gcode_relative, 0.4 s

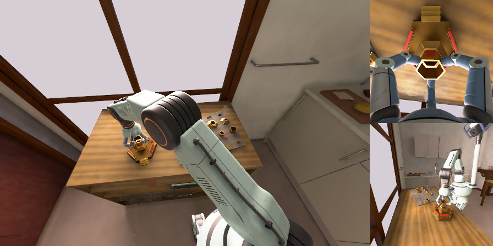R 451 432 104, 0 0 -100, 28 96 0, 44, tips 0 -31 135, 25 14 132, -26 15 133. Base. Head -6 50. Camera 47 202 715, 64 -7 -77, -11 -99 0

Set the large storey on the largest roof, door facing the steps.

G91 G1 X0.5 Y0.2 Z-2.0 A-0.3 B0.0 C0.3 S29.3
